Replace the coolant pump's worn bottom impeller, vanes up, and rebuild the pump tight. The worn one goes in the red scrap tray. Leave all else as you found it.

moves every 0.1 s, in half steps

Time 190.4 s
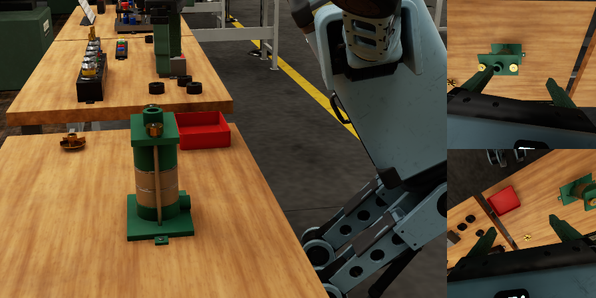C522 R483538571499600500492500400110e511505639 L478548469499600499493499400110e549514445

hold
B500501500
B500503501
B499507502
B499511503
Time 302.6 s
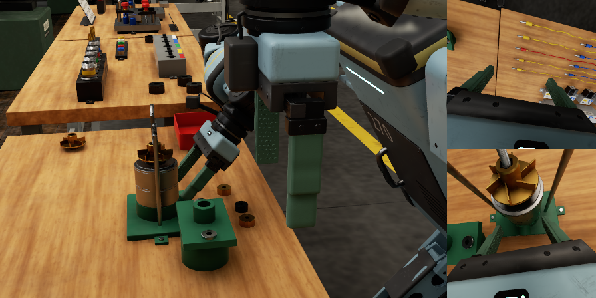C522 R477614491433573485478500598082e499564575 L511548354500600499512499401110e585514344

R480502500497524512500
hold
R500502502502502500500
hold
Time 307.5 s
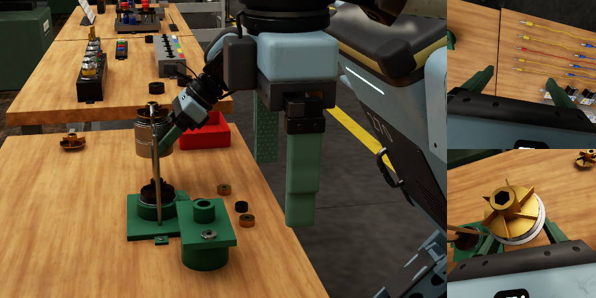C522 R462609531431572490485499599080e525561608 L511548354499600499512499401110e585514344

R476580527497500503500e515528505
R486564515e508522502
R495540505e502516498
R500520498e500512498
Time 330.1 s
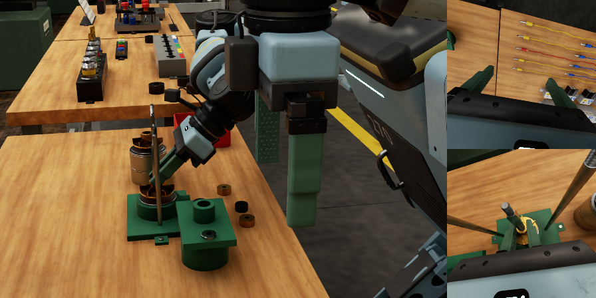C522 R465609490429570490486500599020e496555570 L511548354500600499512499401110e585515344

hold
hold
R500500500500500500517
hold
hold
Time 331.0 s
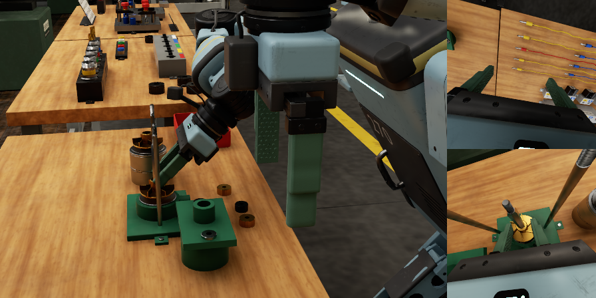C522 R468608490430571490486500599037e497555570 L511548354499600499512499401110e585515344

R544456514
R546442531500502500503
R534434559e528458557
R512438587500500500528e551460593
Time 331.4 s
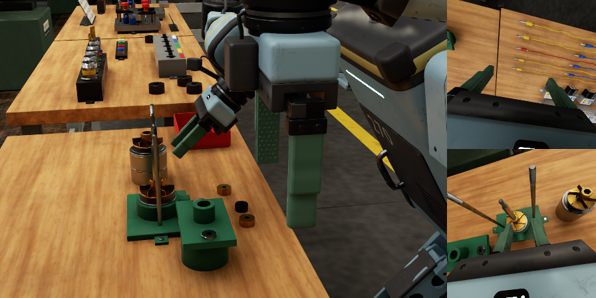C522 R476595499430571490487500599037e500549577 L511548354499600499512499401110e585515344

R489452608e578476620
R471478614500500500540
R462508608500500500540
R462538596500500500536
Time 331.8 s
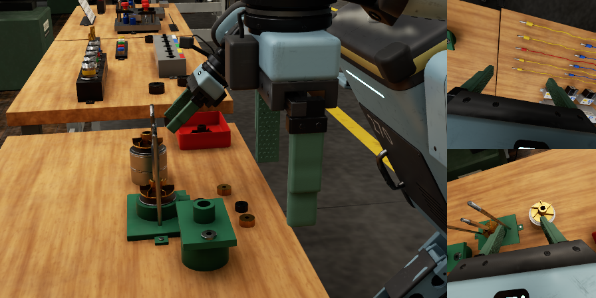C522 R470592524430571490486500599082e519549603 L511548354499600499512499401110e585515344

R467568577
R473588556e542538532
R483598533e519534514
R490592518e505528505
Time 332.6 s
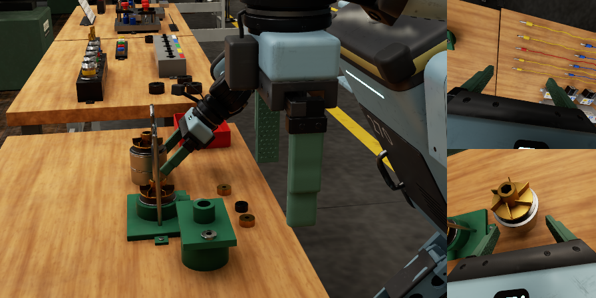C522 R465619535430571490486500599096e529561611 L511548354499600499512499401110e585515344

hold
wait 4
R495508497
R487514495
R479518493500498500500
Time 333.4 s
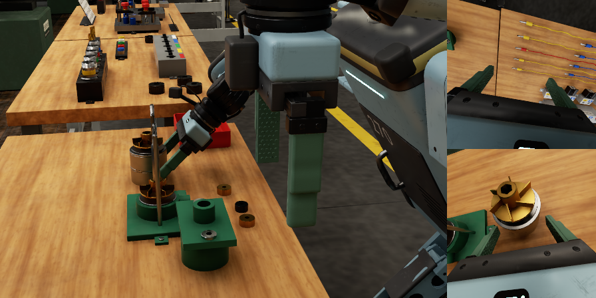C522 R463621535430571490486500599096e527561610 L511548354499600499512499401110e585515344

R475520494
R479518495
R484514499
R492508498
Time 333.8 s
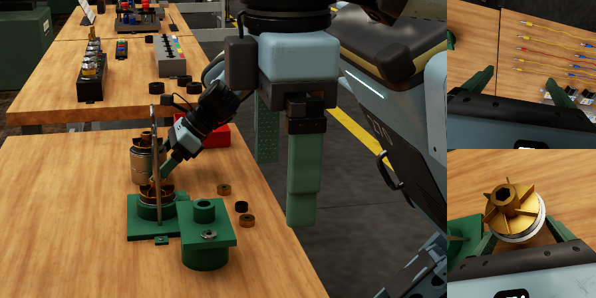C522 R459625534430571490485500599096e525563608 L511548354499600499512499401110e585515344

R498502500
hold
hold
R500500500500500500475
hold
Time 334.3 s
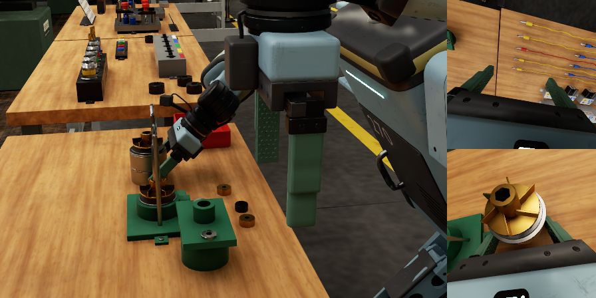C522 R459625534430571490485500599081e525563608 L511548354499600499512499401110e585515344

hold
hold
R500498498
R500488498
R505474497498500500500
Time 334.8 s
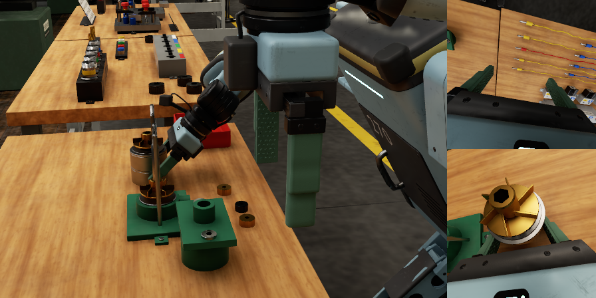C522 R459625534431572490485500599080e525563608 L511548354500600499512499401110e585515344

R513444497
R522416495e514466511
R529392488e510454508
R527380479
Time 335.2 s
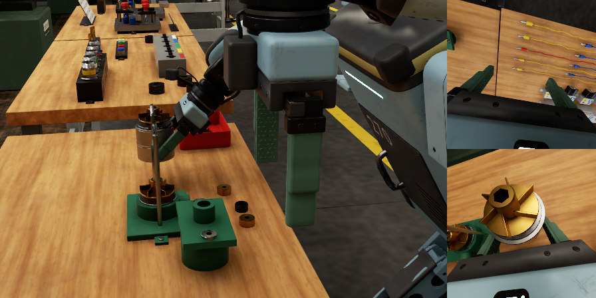C522 R464607532431572489486501599080e527556609 L511548354500600499512499401110e585515344

R523380470
R518382463502500502500
R515384458
R512384454e469440464
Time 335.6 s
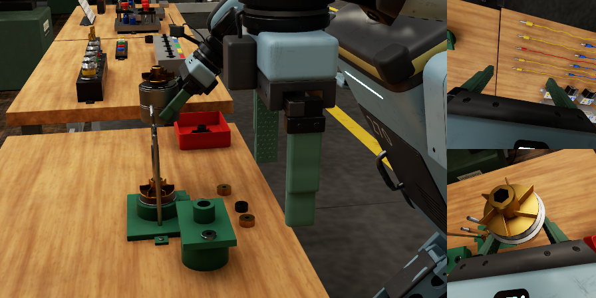C522 R468584524432572490486500599080e522547605 L511548354500600499512499401110e585515344

R509390449e467436456
R507392442e465436447
R506398434e464438441
R503404429e466438433
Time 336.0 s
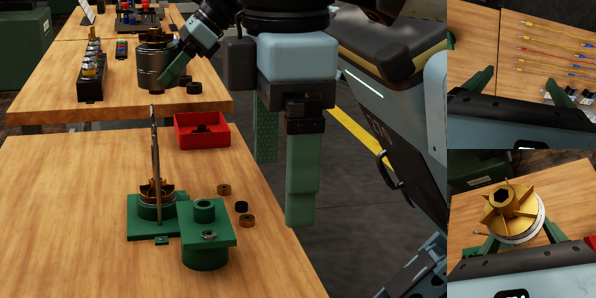C522 R469563511431572490486500599080e514534594 L511548354500600499512499401110e585515344

R502424427e468446432
R501450431e472460432
R499484438e474478441
R499516449e475496454
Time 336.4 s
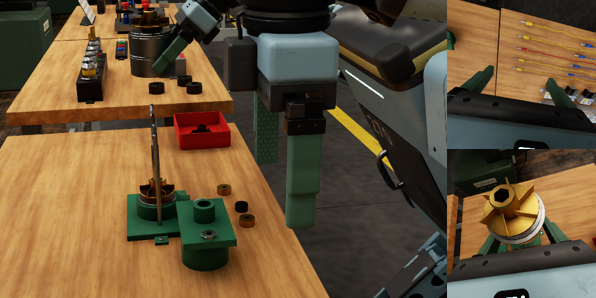C522 R468556496431572490486500599080e507525579 L511548354500600499512499401110e585515344

R498552461e475516466
R500574471e475530472
R501580484e479536483
R502572492e484536490
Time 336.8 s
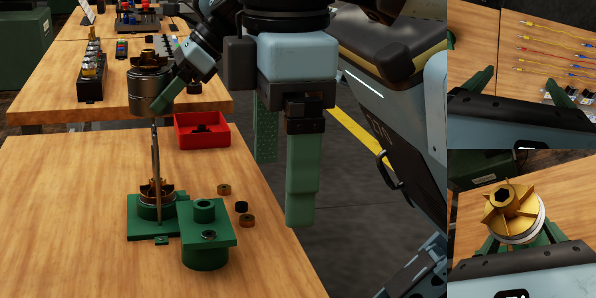C522 R467573490431572490486500599080e502531573 L511548354499600499512499401110e585515344

R503550497e491524496
R504528499e495516497
R504506499e498506500
R504496501e500500498
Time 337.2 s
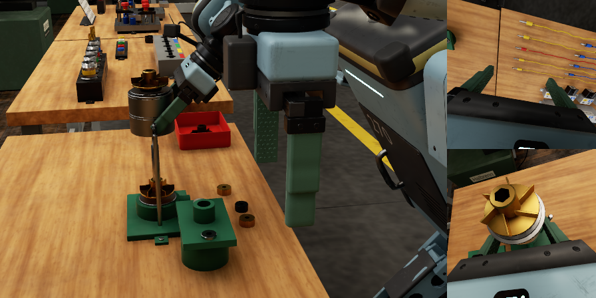C522 R467580490431572490486500599080e500536572 L511548354500600499512499401110e585515344

Re502496500
hold
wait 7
R504490499
hold
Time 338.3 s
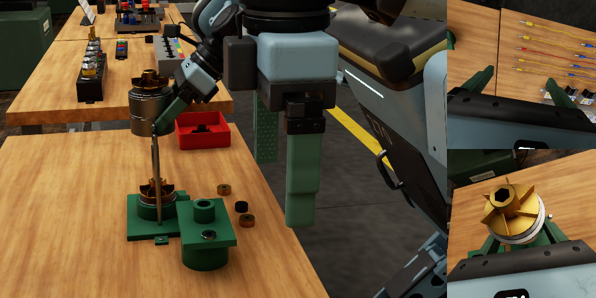C522 R467580490431572490486500599080e500535572 L511548354500600499512499401110e585515344

hold
hold
R502504500
R504518501499502504500
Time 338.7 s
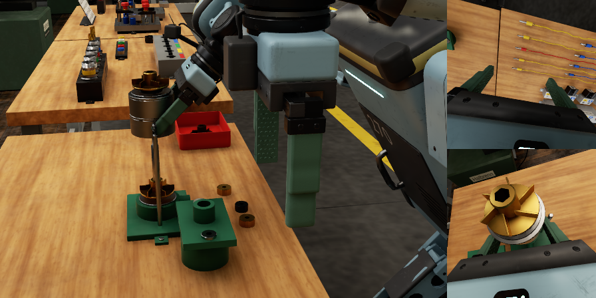C522 R467582490431571490486500599080e500536572 L511548354500600499512499401110e585515344

R504538501
R504550499501500504500e491524494
R502550500e493524496
R502542500e494522499
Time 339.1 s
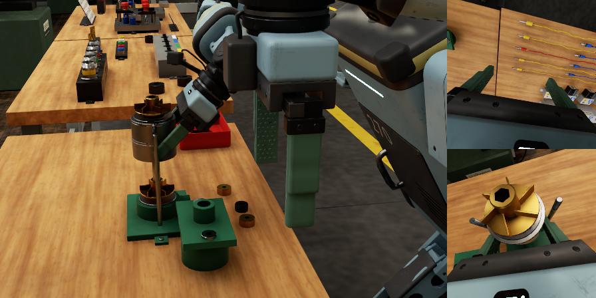C522 R467594490430571491486500599080e498542571 L511548354500600499512499401110e585515344

R504534501e495522497
R504528499e497520497
R504530499e497520497 Le502498500
R502534500e497516497
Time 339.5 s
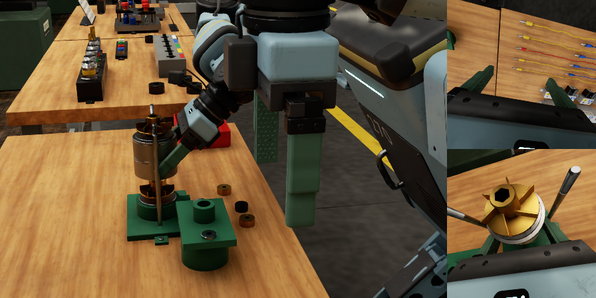C522 R468602490430571491486500599080e497547570 L511548354500600499512499401110e585515344

R504532501
R502524498
R504526501
R502520500
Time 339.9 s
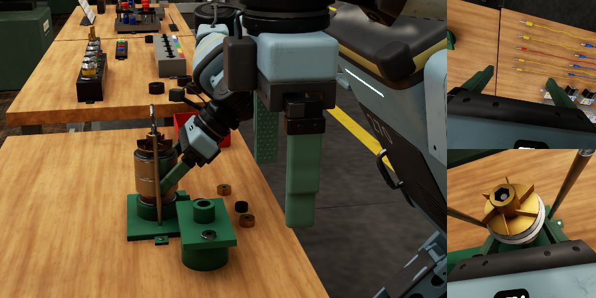C522 R468610490430571491486499599080e496552569 L511548354500600499512499401110e585514344

R502510500
hold
hold
R504492501
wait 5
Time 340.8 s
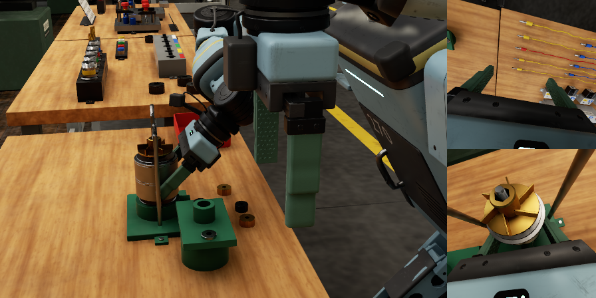C522 R468612490430571491486499599080e496553569 L511548354500600499512499401110e585514344

R502498498497500503500
R502504498
R502508500
R502506500
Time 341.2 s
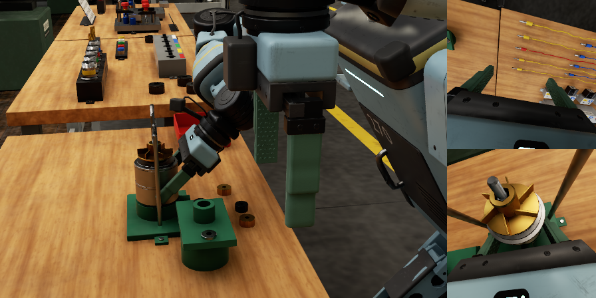C522 R467614490430570490486500599080e496555569 L511548354500600499512499401110e585514344

R502504500
R502506500
hold
hold
hold
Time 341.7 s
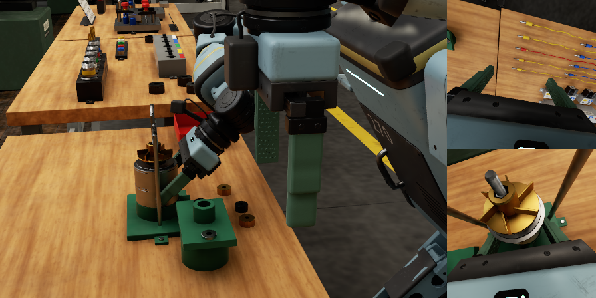C522 R467615490429569490486500599080e496556569 L511548354499600499512499401110e585514344

R500508500499500496510
R500506500499500496503
Re500496500
R498502500500500500500
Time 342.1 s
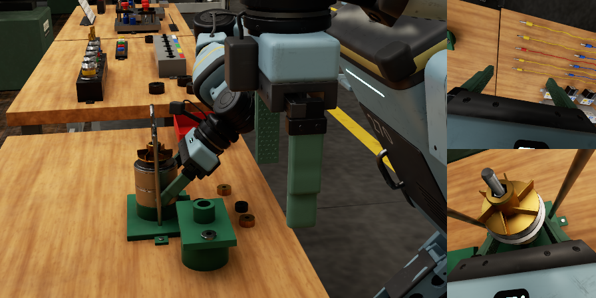C522 R467615490430570490486500599083e496556569 L511548354500600499512499401110e585515344

R500500500
R504500501
R514500503
R526498504
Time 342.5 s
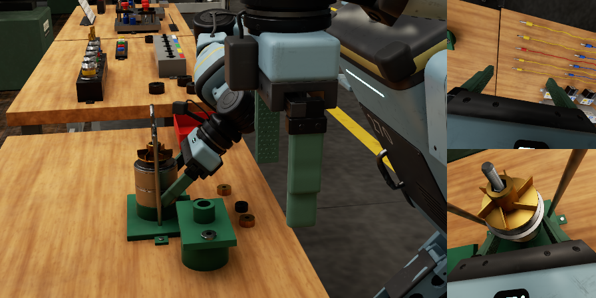C522 R469615490429570490486500599083e496555569 L511548354499600499512499401110e585514344

R539494507
R550488507500496498500e501494504
R560478505502478490500e509474523
R567472504506458483488e521464554
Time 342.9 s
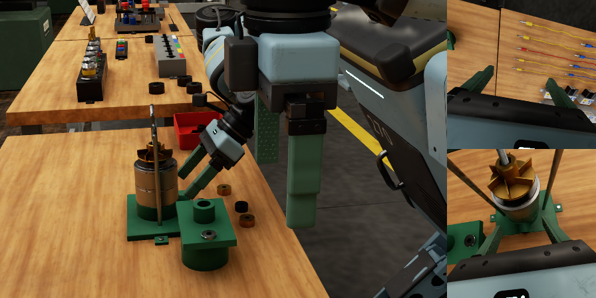C522 R481612491435574483475500597083e497553571 L511548354500600499512499401110e585515344

R565474502511438476500e532456567
R559478501515424470476e540450570
R557482500519420471500e537442553 Le500498500
R553480501522422476500e528436531
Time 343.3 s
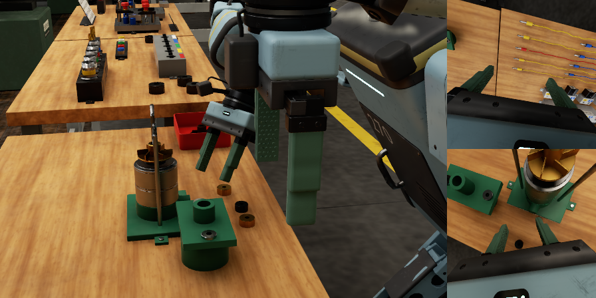C522 R494607492466588466428499569058e504543584 L511548354499600499512499401110e585514344

R550484505523424478489e517454506
R547484508528422484500e505464489
R547488510532418486492e493468476
R543494511537412492500e483472457
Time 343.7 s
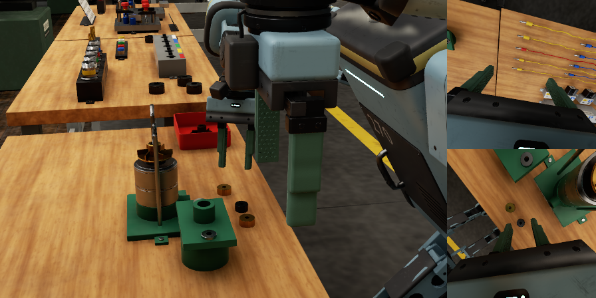C522 R505604493496597476401500516039e506534582 L511548354500600499512499401110e585514344

R538498514539406498500e477476438
R530510513534418503500
R522528511525438506500
R505552505513464505500
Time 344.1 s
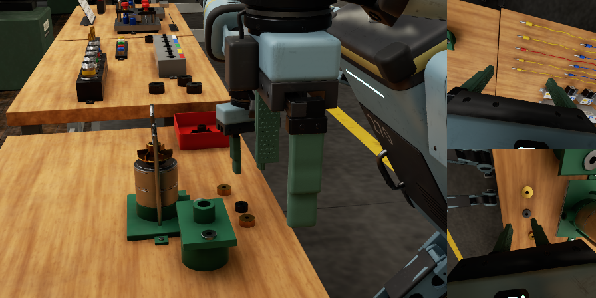C522 R511609496501600499408500462039e501531570 L511548354499600499512499401110e585514344

R488570499
R480566498500498500500e485536482
R484546497
R490522498
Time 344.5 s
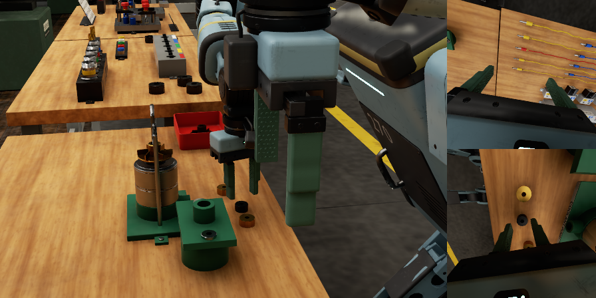C522 R507621495501600499409500459039e497538567 L511548354499600499512499401110e585514344

hold
R498500500
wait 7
R498502500
hold
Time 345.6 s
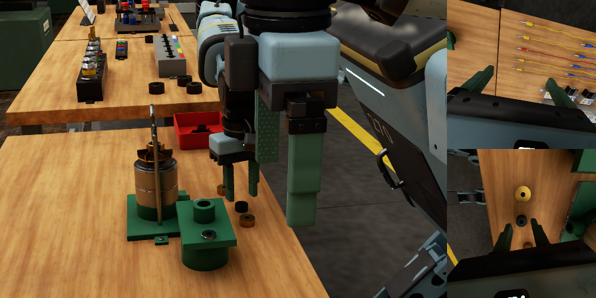C522 R507621495500600499409500460039e497539567 L511548354499600499512499401110e585514344

hold
hold
R500512502
R500524502502500500500
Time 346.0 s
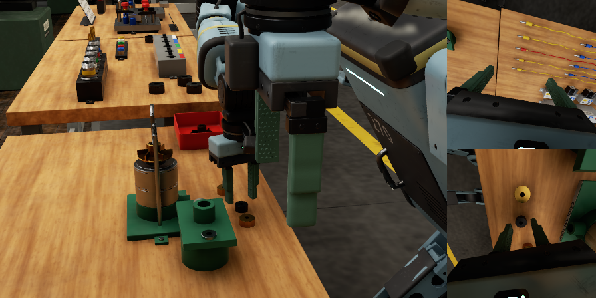C522 R507623495500600500409500460039e497539567 L511548354499600499512499401110e585514344

R500528502
R498526500
R500516500
hold
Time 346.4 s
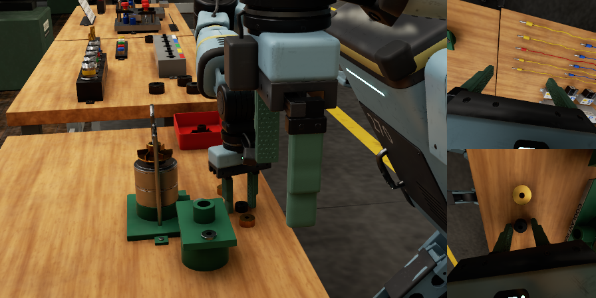C522 R506628496500600500409500460039e496542565 L511548354499600499512499401110e585514344

hold
hold
R500500500500500500477
hold
hold
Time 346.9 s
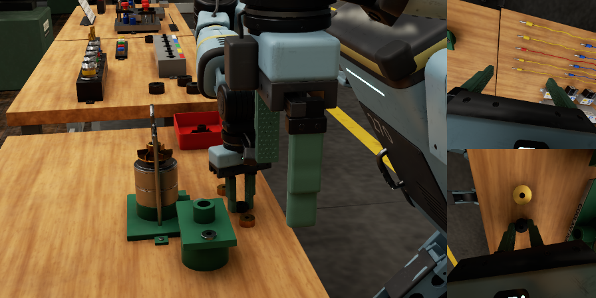C522 R507628496500600500409500460025e496542565 L511548354499600499512499401110e585514344

hold
R500494500
R498482500500496500500
R488460497500478500500
